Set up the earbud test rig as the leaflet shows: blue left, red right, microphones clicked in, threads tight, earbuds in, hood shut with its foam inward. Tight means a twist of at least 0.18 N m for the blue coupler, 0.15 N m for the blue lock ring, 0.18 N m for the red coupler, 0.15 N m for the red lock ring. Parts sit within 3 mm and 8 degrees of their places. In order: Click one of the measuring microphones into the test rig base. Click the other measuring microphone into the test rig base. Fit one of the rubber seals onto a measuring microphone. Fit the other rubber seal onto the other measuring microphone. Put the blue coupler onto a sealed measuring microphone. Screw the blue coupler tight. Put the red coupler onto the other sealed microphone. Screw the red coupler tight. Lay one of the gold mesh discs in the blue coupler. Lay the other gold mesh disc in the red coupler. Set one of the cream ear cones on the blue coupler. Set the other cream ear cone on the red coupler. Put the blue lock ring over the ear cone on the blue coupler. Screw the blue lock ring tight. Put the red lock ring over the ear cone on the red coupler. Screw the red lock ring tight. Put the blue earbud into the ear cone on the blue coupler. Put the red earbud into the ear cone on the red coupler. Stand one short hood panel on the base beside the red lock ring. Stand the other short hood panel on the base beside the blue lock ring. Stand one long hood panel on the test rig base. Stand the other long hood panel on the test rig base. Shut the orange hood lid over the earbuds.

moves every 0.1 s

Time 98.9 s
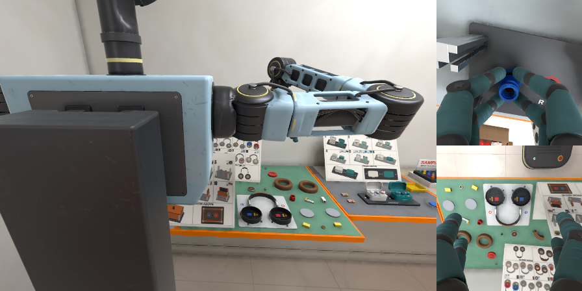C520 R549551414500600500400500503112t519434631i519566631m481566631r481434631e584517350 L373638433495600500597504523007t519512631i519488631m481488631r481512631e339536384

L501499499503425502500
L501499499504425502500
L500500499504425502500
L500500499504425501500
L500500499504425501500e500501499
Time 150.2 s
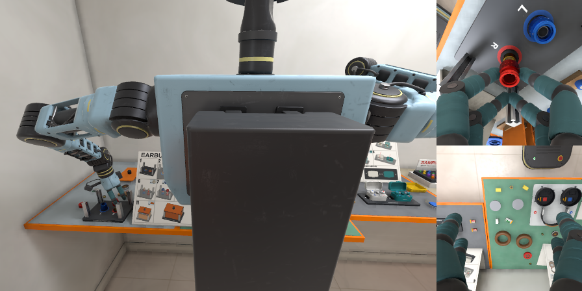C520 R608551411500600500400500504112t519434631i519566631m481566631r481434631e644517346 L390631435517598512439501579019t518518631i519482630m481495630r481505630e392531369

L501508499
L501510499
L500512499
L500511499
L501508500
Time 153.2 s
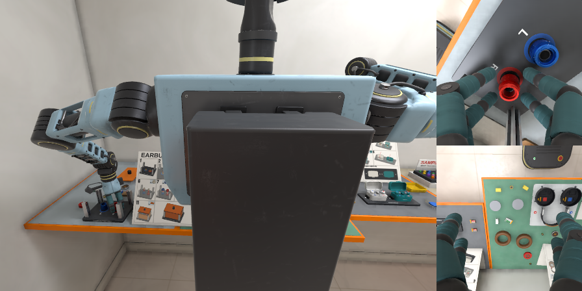C520 R608551411500600500400500504112t519434631i519566631m481566631r481434631e644517346 L387638432505600500439503579032t518524631i519476630m481476631r481524631e395535374

hold
L502500500
hold
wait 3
Lt500496500i500503500m500504500r500496500
hold
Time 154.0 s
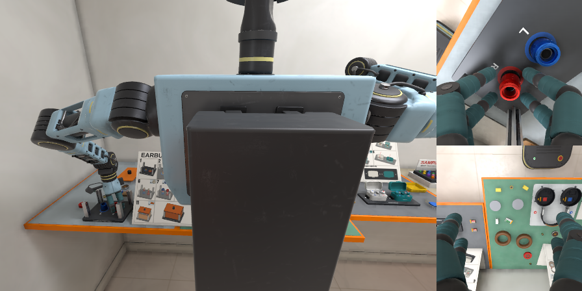C520 R608551411500600500400500504112t519434631i519566631m481566631r481434631e644517346 L387638432505600500439503579029t518522631i519477630m481478631r481522631e395535374

Lt500496500i500503500m500504500
Lt500496500i500503500m500504500r500496500
Lt500496501i500503501m500504501r500496501
Lt500496501i500503501m500504501
Lt500495500i500504500m500504500r500496500
Lt500494500i500505500m500506500r500495500
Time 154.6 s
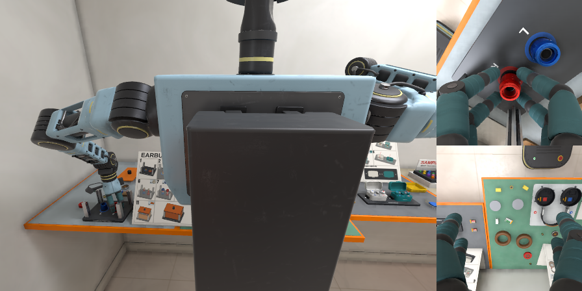C520 R608551411500600500400500504112t519434631i519566631m481566631r481434631e644517346 L387638432505600500439503579017t518516632i519482631m481484631r481516631e395535374

Lt500494500i500505500m500506500r500495500
Lt500494500i500504500m500505500r500495500
Lt500500499i500505500m500505500r500495500
Li500505500m500506500r500495500
Lt500501499i500505500r500495500
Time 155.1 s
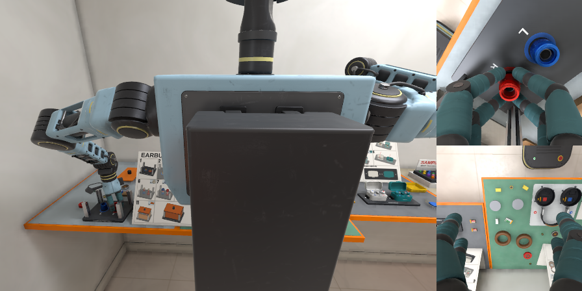C520 R608551411500600500400500504112t519434631i519566631m481566631r481434631e644517346 L387638432505600500439503579007t519512631i519488631m481492631r481509631e395535374

Li500505500m500504500r500495500
Li500505500
Li500505499
Lt500497499i500505498m500507497r500494497
Lt500494498i500508496m500511495r500490495
L501499500501512500500
L501499500502532501500t500494498i500509496m500512495r500489495
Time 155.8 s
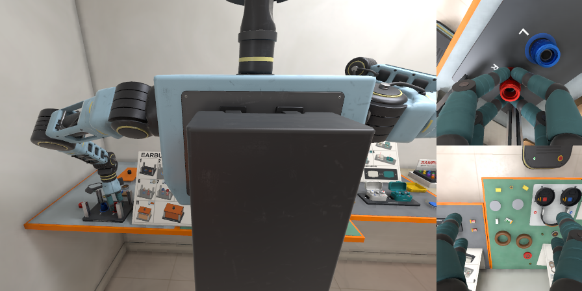C520 R608551411500600500400500504112t519434631i519566631m481566631r481434631e644517347 L387638432505600500441503581000t519509630i519494630m481494632r481506631e395535374

L501499500503552501500t500494498i500510495m500513493r500487494
L501499500503564501500t500494497i500512494m500515492r500486493
L501499501503569501500t500493497i500514493m500517491r500483491
L502499501503571501500t500493496i500515492m500519490r500481490
L502499501504572502500t500492496i500517491m500520489r500479489
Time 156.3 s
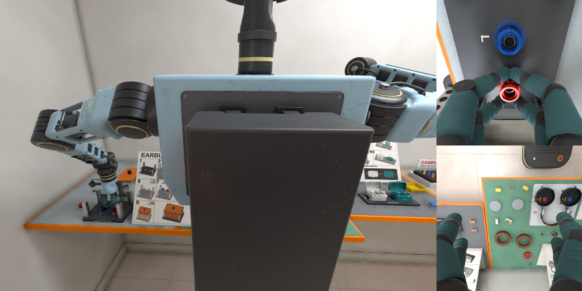C520 R608551411500600500400500504112t519434631i519566631m481566631r481434631e644517347 L387638432505600499516500599000t519507629i519495630m481495631r481506631e395535373

L502499501504572501500
L502499500504572501500r500480489
L502499500504572501500
L502499500504572501500
L502499500504572501500
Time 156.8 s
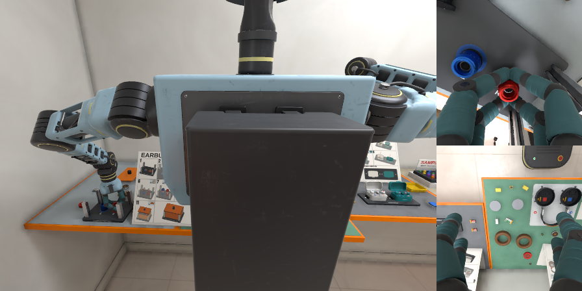C520 R608551411500600500400500504112t519434631i519566631m481566631r481434631e644517347 L387638432505600500590495543000t519506629i519495630m481497631r481503630e395536373

L502499500504572502500
L502499500504572502500
L502499500503572502500e499498502
L501499500503571501500
L501499501503571501500
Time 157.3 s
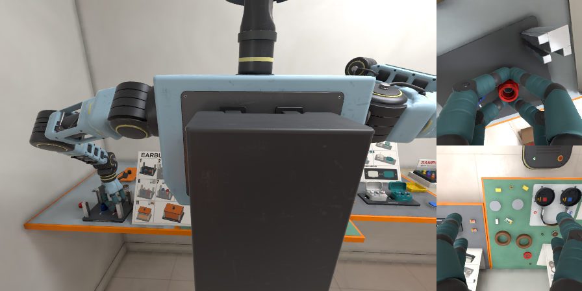C520 R608551411500600500400500504112t519434631i519566631m481566631r481434631e644517347 L387638432505600500586496450000t519506629i519495630m481496631r481503630e394535373

L501499501503572501500
L502499501503560501500
L502499501502540500500
hold
hold
